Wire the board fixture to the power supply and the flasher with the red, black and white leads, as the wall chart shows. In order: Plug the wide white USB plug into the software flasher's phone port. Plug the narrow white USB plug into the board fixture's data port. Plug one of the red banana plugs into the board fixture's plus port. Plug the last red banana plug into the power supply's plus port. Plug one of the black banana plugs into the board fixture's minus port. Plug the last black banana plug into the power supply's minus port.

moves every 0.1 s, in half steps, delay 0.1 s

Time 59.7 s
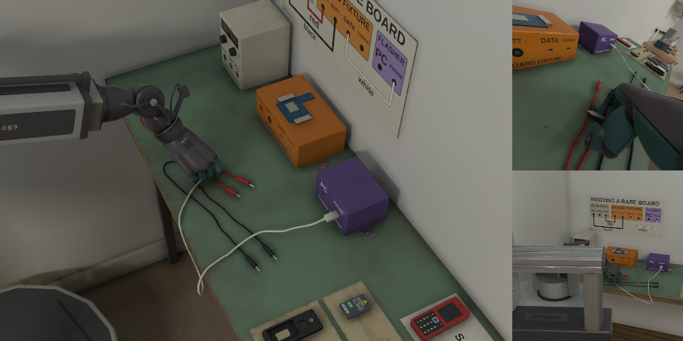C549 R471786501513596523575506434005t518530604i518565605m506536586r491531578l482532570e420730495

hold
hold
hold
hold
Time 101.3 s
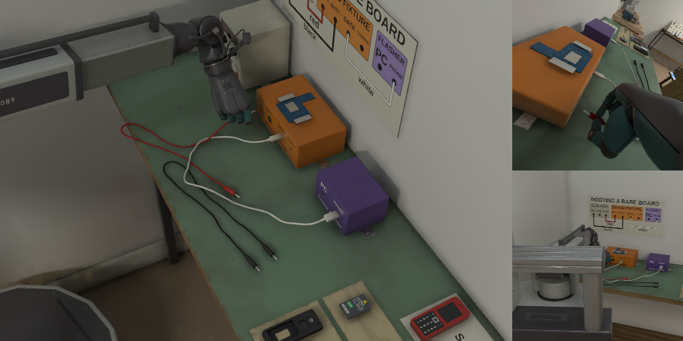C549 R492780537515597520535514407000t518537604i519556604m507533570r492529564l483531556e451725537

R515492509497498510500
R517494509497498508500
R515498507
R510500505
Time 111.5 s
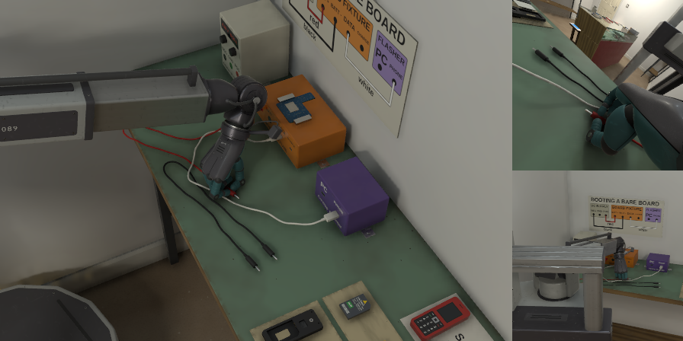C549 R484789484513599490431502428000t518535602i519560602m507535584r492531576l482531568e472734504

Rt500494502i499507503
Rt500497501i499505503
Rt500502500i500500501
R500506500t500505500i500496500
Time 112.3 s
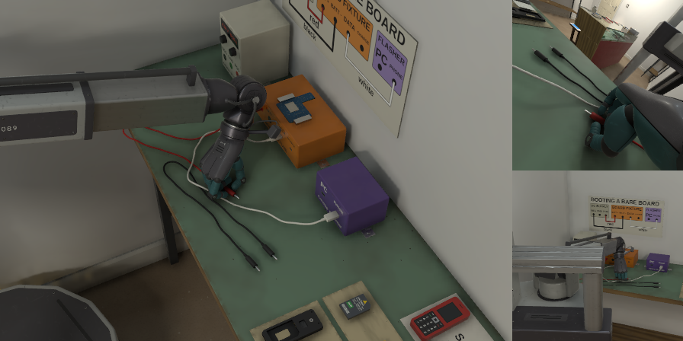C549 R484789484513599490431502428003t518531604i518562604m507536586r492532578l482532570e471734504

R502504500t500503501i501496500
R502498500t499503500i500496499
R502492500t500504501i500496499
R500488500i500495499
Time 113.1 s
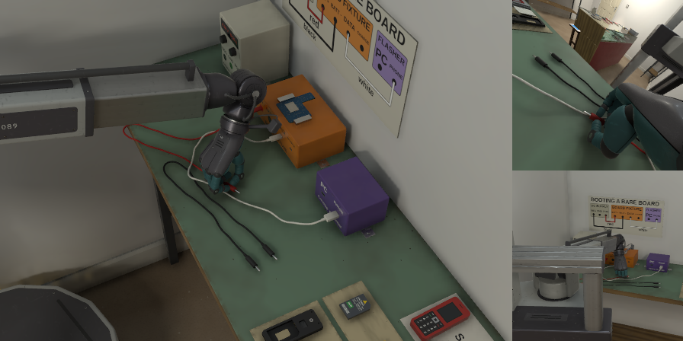C549 R484784484513599491431502428000t518536604i519556603m507536585r492531577l482532569e471730503

R502480500t500507496i501493496m500498496r500499496l502500496
R500488500m500498496r500499496l502500496
R500494500m500499496r500499496
Rt501506496m500499496r500499496l501499496
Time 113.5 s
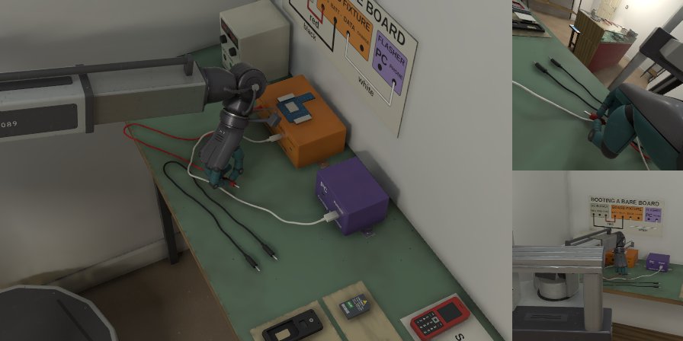C549 R484780484513599490431502428000t517537604i519556603m507533579r492530572l484531563e471726503

Rm500499496r500499496l500499496
Rm500499496r500499496
Rm500499496r500499496l500500498
R500498506500498500500t501508495i502492495m500500496r500499496
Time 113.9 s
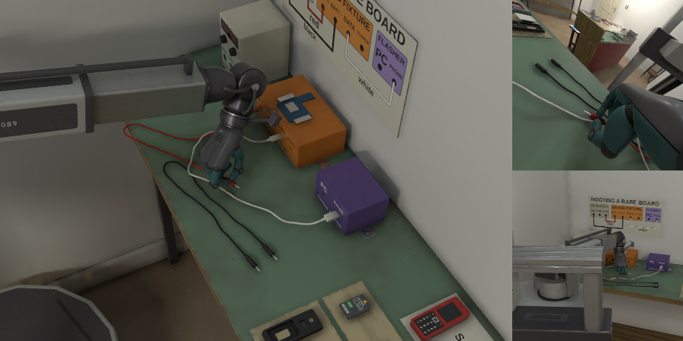C549 R484780484513599490431502428000t518537604i519556603m507532575r492529568l483530559e471726503

R496488522502488498500t501511493i502489493l500501499
R491478539506480496500t501512492m500500497r500500497
R486474555508474493500i501488493m500500498l500501499
R485474565508470493500t502513492r499501498
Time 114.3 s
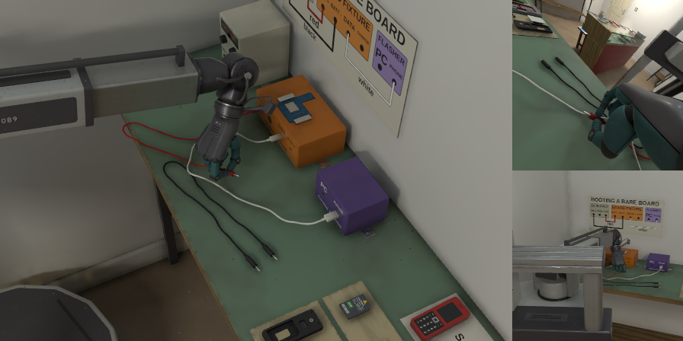C549 R483777490516599495439505421000t517537604i521555603m507532571r492528565l483531557e467724507

R485480571508468493500
R486486575510468493500
R484490577510468493500
R484492577510468495500
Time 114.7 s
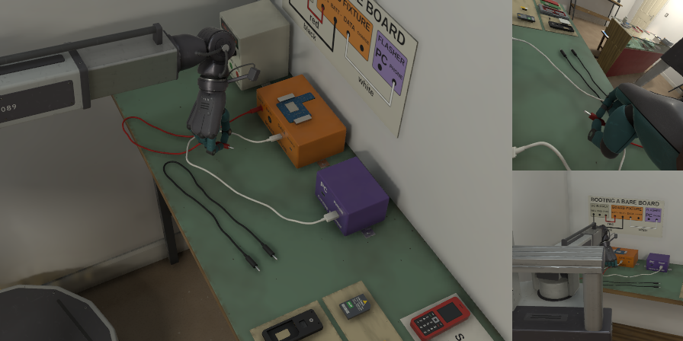C549 R479772509522597506464514408000t518537605i519555604m507532570r492529564l483531556e453717521

R484496581512468497500
R484500583512468497500
R484502583512468497500
R484502585512468497500
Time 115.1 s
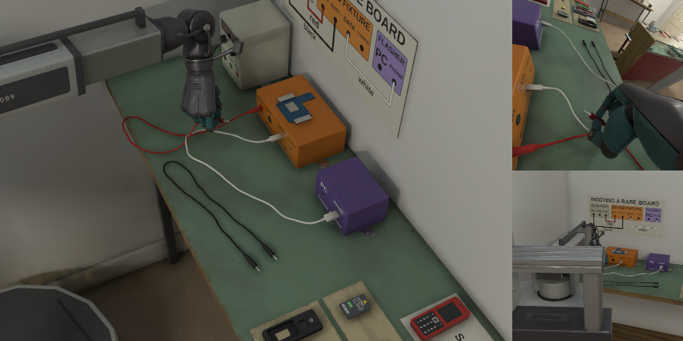C549 R476772528521596519488522403000t518537605i519555604m507532570r492529564l483531556e445716532

R484504585512468497500
R486506583512468499500
R488510581512468501500
R490514579512468501500
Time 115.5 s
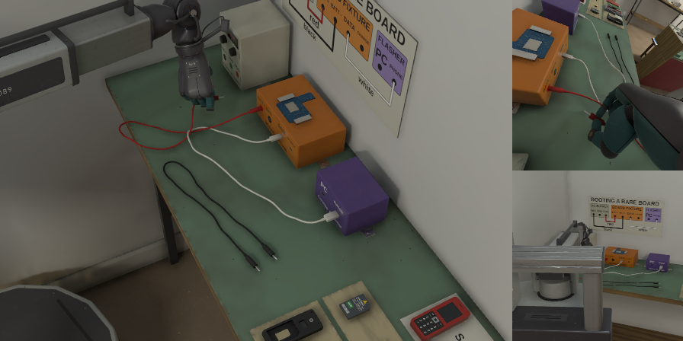C549 R473773545516594530509529405000t518537605i519555604m507532570r492529564l483531556e440716539

R494518575512468501500
R497520566512472501500
R502522548510478501500
R504520528506484502500
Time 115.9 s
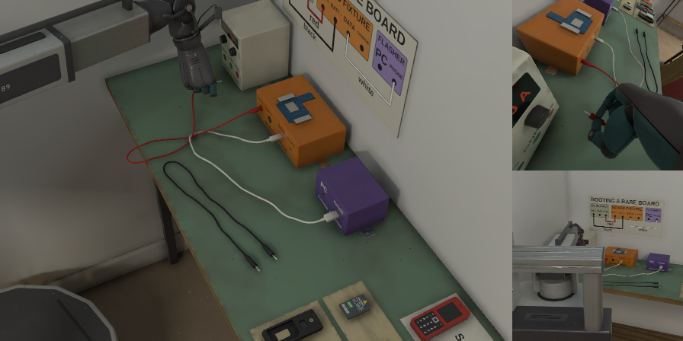C549 R471777562508591540529536412000t518537605i519555604m507532570r492529564l483531556e437718548

R507516514504490502500
R507512508504494500500
R504508504502496500500
R502504500
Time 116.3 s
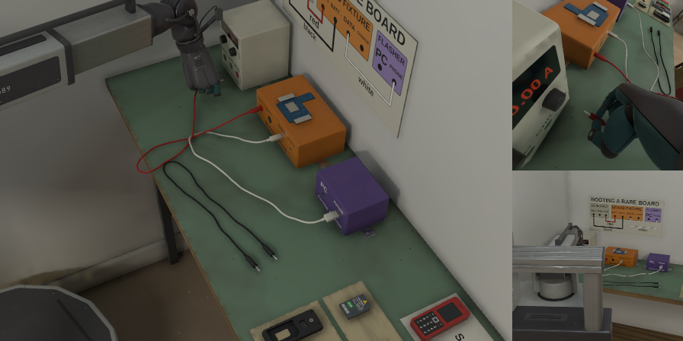C549 R472780565505590543536539415000t518537605i519555604m507532570r492529564l483531556e438721549

hold
hold
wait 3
R517498511
R530496520
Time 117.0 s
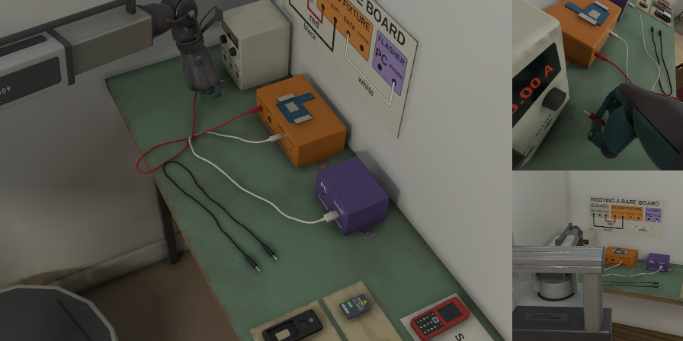C549 R472780565504590543536539415000t518537605i519555604m507532570r492529564l483531556e438722549

R532498520
R529500516
R523500510
R515500507
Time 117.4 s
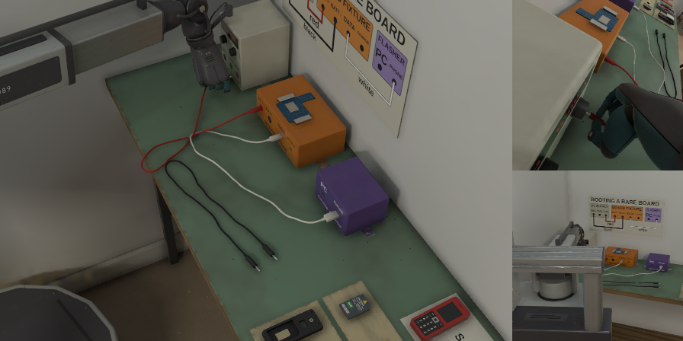C549 R478780569504590543536539415000t518537605i519555604m507532570r492529564l483531556e444721553

R510498503
R508498501502498500500
R508498501502496500500
R506498500500496500500
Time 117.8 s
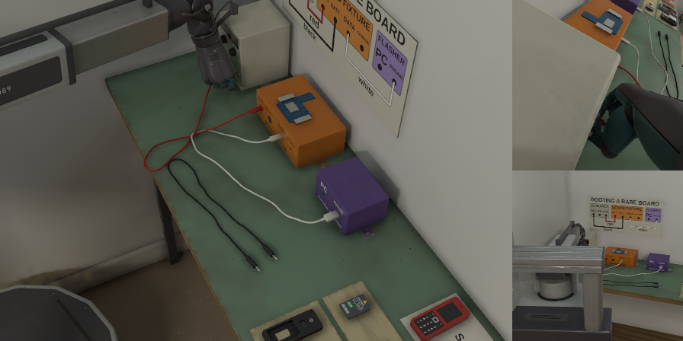C549 R481780570504590543537539416000t518537605i519555604m507532570r492529564l483531556e446721554

R504498500
hold
hold
hold
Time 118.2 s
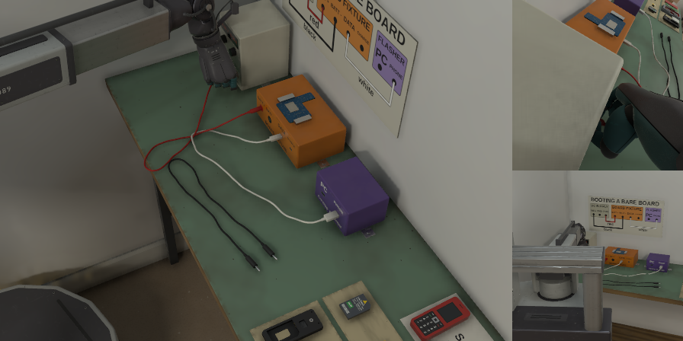C549 R481779570503590543538539416000t518537605i519555604m507532570r492529564l483531556e447721554

hold
R506498502502498496500t502516488i503487490l501500501
R508496501505496492500t503522482i505482484
R510496501505498490500t503523481i505481483
R510498503505502488500t503524480i505480482r500500498
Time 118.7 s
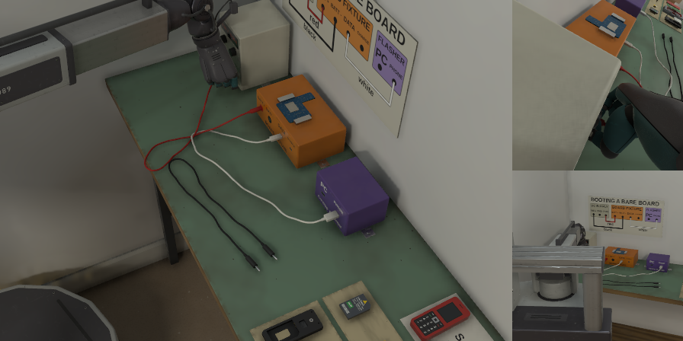C549 R482779570505589545541539418000t518537605i519555603m507532570r492529564l483531557e446721553

R510500505507506487500
R510500505507506487500
R512498505505504492500
R513500507
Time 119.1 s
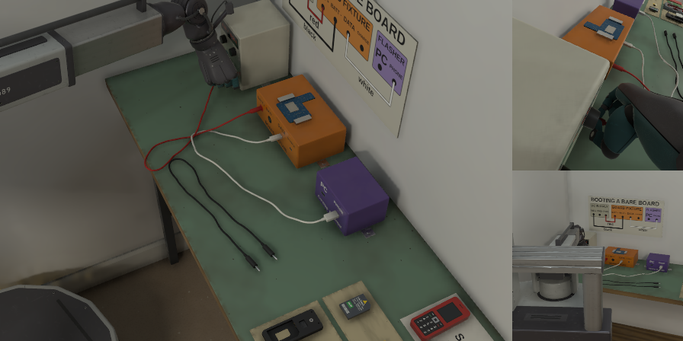C549 R483779571515586549542539418000t516538605i519555604m507532570r492529564l483531557e443723551

R515500507
R515500507500500498500
hold
Rt506523481i506478480
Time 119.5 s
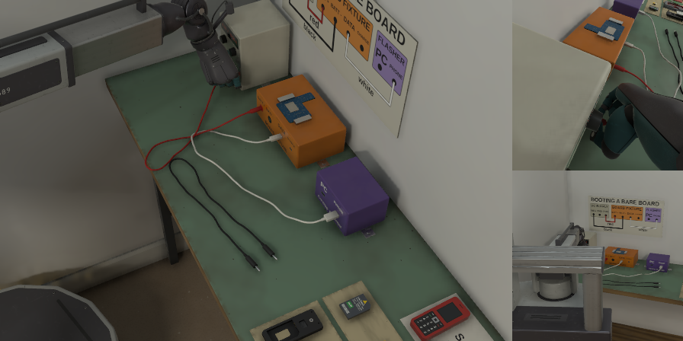C549 R485779571517585549542539418000t515538605i519556604m507532570r492529564l483531557e443723552

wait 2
R502500502
R496500498
hold
R498500498
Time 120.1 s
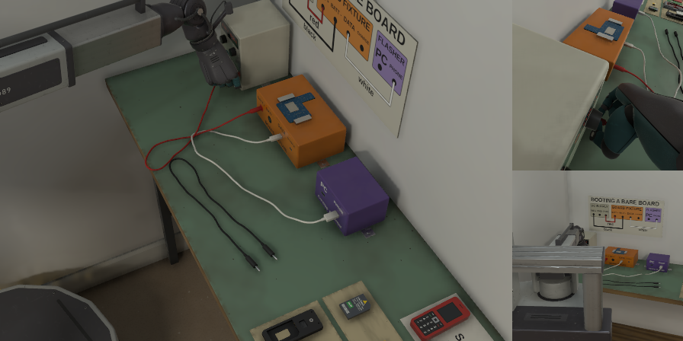C549 R484779571517585550542539418000t516538605i519555604m507532570r492529564l483531557e442723551

hold
hold
R502498500t502513491i503488491r500500499
Rt499500500i500501500r500499500l500500499
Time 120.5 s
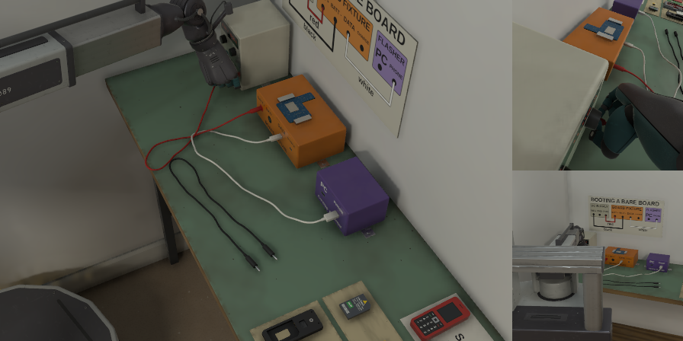C549 R484779571517585549542539418000t517538605i519555604m507532570r492529564l483531557e442723551

Rt500499500r499500500l499500500
R502498500t500499500r500500499l500500501
R498494494t500499499i500501500r500501500l500500501
R491486489t500498500l501500500
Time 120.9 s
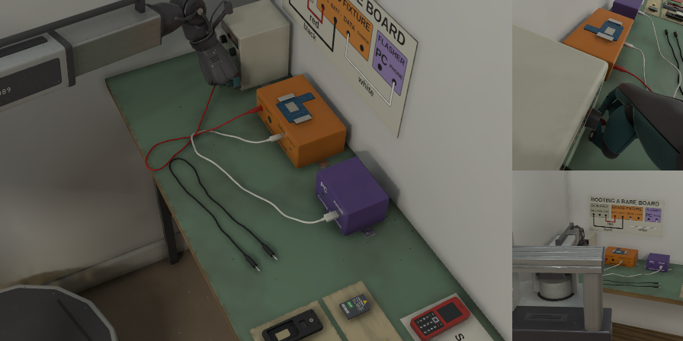C549 R484778571517585549542539418000t516537605i519557605m507532570r492529564l482531557e442722551

R481476481t500495500i499505501m500500503r500500503l500500502
R474468478t501493500i499508501m500502506r500501505l500500507
R477474482t501491501i499510501m500501506r500501506l501499508
R481484489t501493500m500502510l500500506
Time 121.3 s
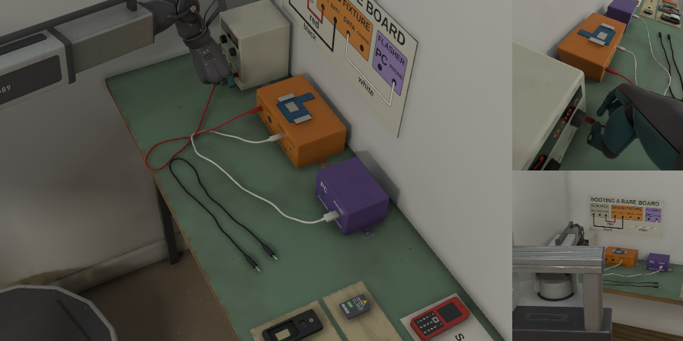C549 R480774568517585549542539418000t516532605i518561605m507532573r492529567l482531559e438718548

R488492495t500497499i499504500m500502506r499501503l501500506
R494494496t500500499m499503508r499501503
Rm499502506r499501503l500500504
Rm500501503r500501503
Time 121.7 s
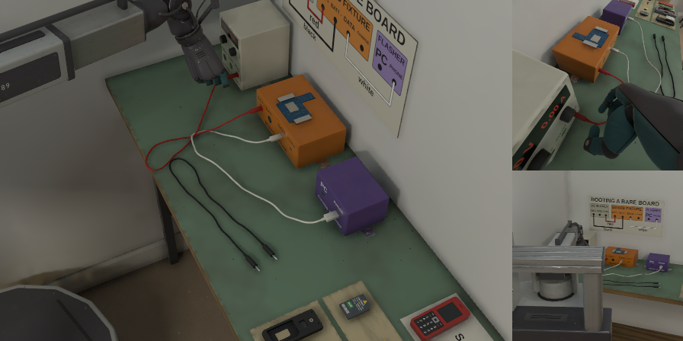C549 R477771566517585549542539418011t517526604i517568606m506535583r491531574l482530567e435716546

Rm500501502l500501502
Rr500500502
R502500496500502500500t500502500i500498500l500502502
R508498475498510498500t500503499i500497499
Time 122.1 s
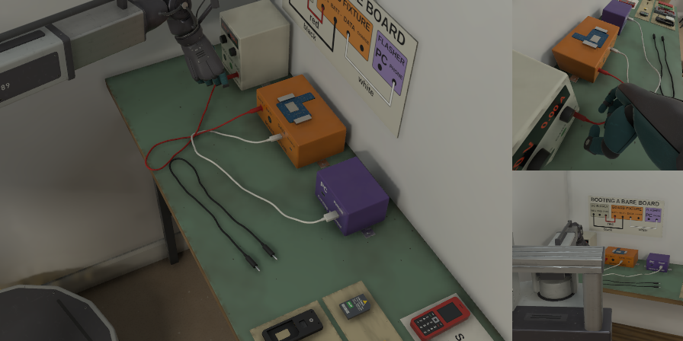C549 R477771566517585549542539418011t517527604i517569606m506536586r491531577l482531569e435716546

R516496453496520496500t501507498i502493497m500499497r500499497l501500499
R523494430494528494500t500500499i500499499m500500501r500500501l501500501
R527492412492532495500t500499500i500501500r500500501
R527494404490534499500t500498501l500501502
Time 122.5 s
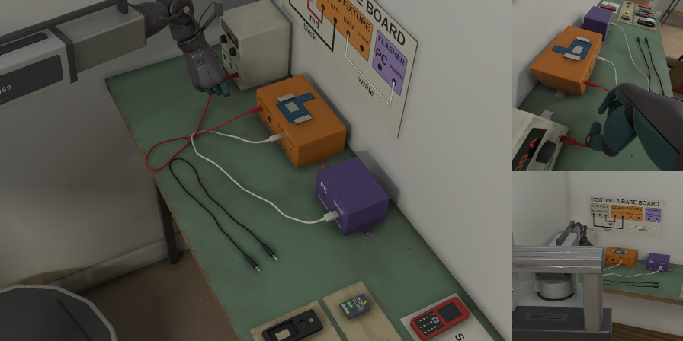C549 R482769551529586541526534410006t517530603i518565604m506536586r491531578l482532570e437716539

R527496402490532501500
R527498402490530501500
R527498402490530501500
R527498402490530503500r500500499
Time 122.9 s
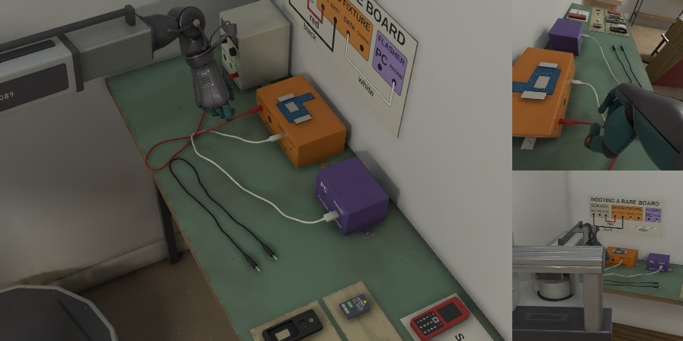C549 R486769531536589529507529404007t518529604i518566605m506536587r491531579l482532571e442715530

R525500402490528505500
R525500402490526507500
R525500400490526507500
R525500400493526509500
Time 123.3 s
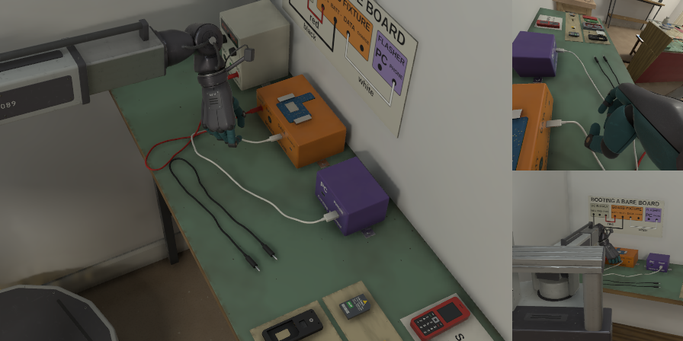C549 R492769505537592514483522404007t518529604i518566605m506536587r491531578l482532570e453715515

R525502400493526509500
R525502400493526509500
R525502402493528509500
R525504402493528511500
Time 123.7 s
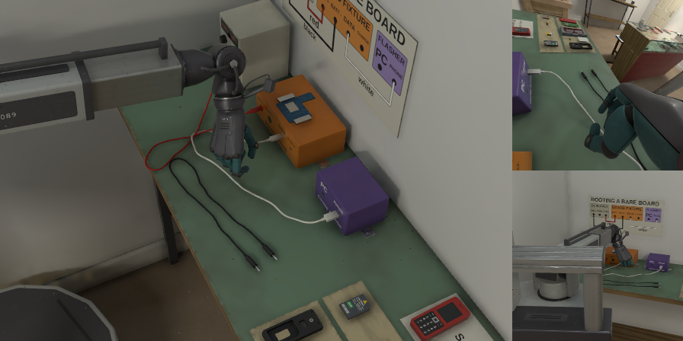C549 R496769485533594505465517408007t518529604i518566605m506536587r491531578l482532570e461716503

R525506400495528510500
R525508400495530512500
R525512404495532512500
R523518412497534512500
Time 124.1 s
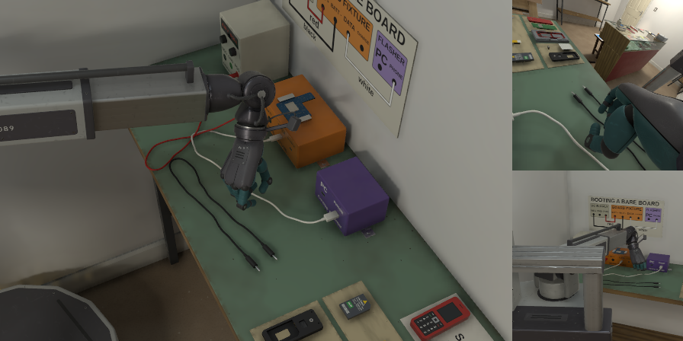C549 R501771463524597495444510417007t518529604i518566605m506536587r491531578l482532570e474717487

R520520424497532514500
R514518449499524512500
R510516473499516508500
R505512488498512504500
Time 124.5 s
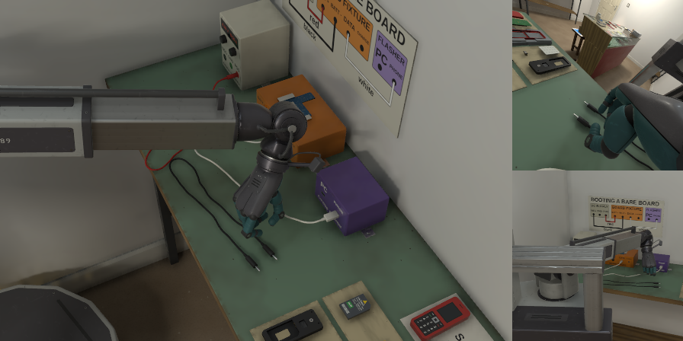C549 R504775448514599490428503431007t518529604i518566605m506536587r491531578l482532570e489722473

R504508496500508502500
R502506500
R500504502500502502500
hold
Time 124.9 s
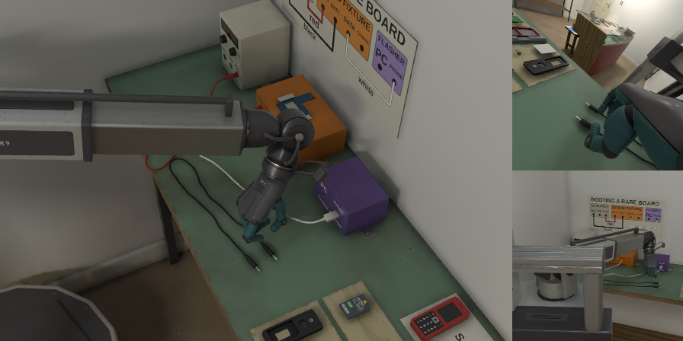C549 R504777447512599490424502435007t518529604i518566605m506536587r491531578l482532570e492724471

hold
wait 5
R500512498500504500500
R502526496500510500500
R504538494500512500500
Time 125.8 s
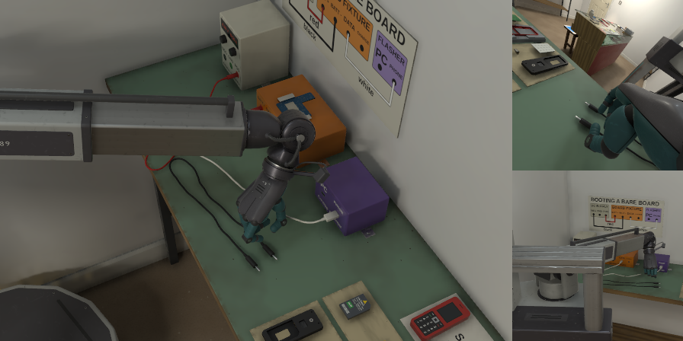C549 R504779446511599489422502437007t518529604i518566605m506536587r491531578l482532570e494727470

R506540494500510500500
R504534498500506500500
R502526500
R500516500
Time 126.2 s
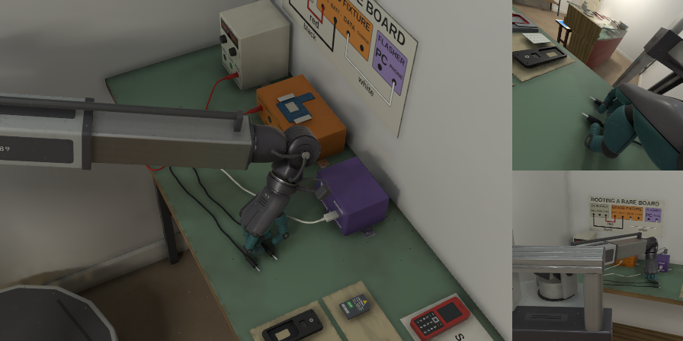C549 R505786445510599489419502442007t518529604i518566605m506536587r491531578l482532570e496732468

R500510500
R500508502
hold
R502506502
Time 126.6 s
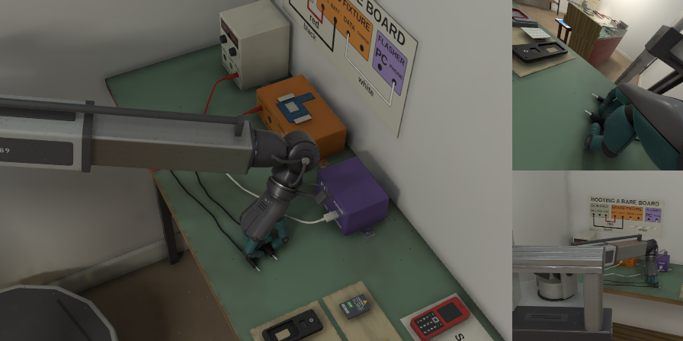C549 R505789445510599488419502442007t518529604i518566604m506536587r491531578l482532570e496734468

hold
Ri499500502
hold
Ri499501502
R502504502
Rt500502500i500499501
Rt500505500i501496500
hold
Ri501496500
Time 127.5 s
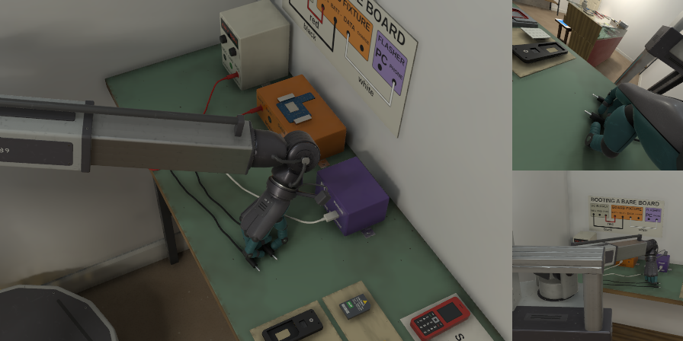C549 R505789445510599488419502442003t518532604i518564604m506536587r491531578l482532570e496734468

Ri500496500
R500502502i500496500
Rt500502500i500496499
Rt500503500i501496499
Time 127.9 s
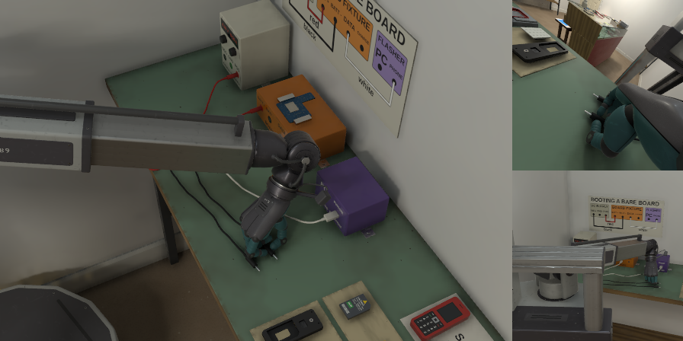C549 R505789445510599489419502442000t518534604i519559604m506536587r491531578l482532570e496734468

Ri499500500
Rt500501499i500498499m500500499l501500500
Rt500503498i501496497m500498496r500499496l501499497
R500498502t500505497i501493496l502499496
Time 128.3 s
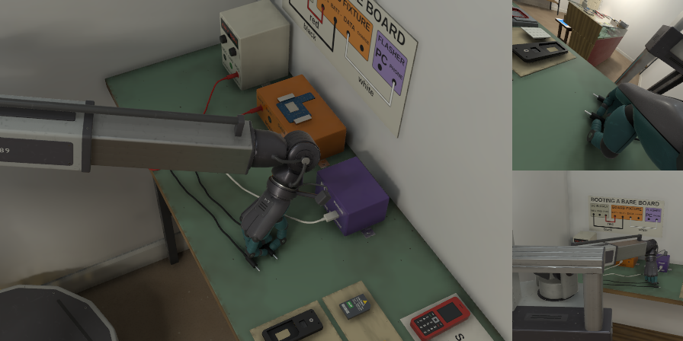C549 R505789445510599489419502442000t518536603i519558604m506536587r491531578l482532570e496734468

R500494502i501494497m500498496r500499496
R500488500t500505498i501493497m500498496r500499496l502500496
R500482500m500498496r500499496l501499496
R502476502t500505497m500499496r500499496l501499496
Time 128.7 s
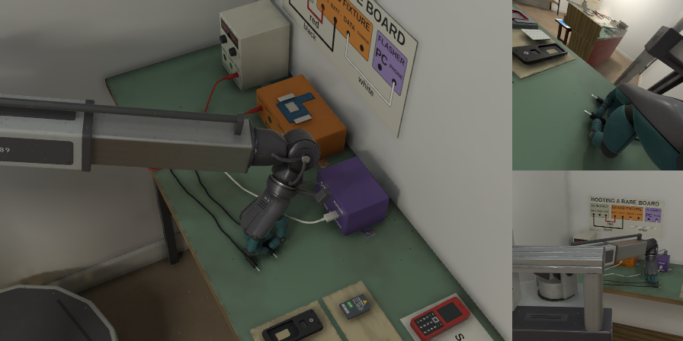C549 R505787445510599489419502442000t518537604i519557603m506534581r492530574l483531565e496733468

R502474502m500499496r500499496l501499496
R500476502m500499496r500499496l501500496
R500480500m500499496r500499496
R500488500m500499496r500499496l500500498
